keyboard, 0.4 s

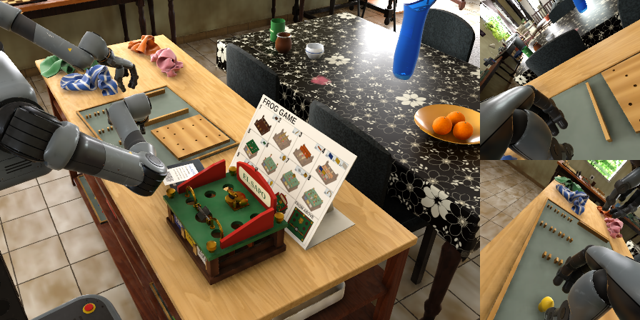R -370 913 1396, -1 100 -1, -32 0 95, 32, tips 17 22 123, 26 72 125, 6 71 124, -13 40 66. L -425 808 1615, 0 100 1, -63 0 -78, 21, tips 17 -28 124, 25 -66 124, 6 -66 125, -13 -41 66. Base. Camera 983, 0 58 82, 100 1 0

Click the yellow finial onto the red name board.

R> d1 f12 l1 L> x1
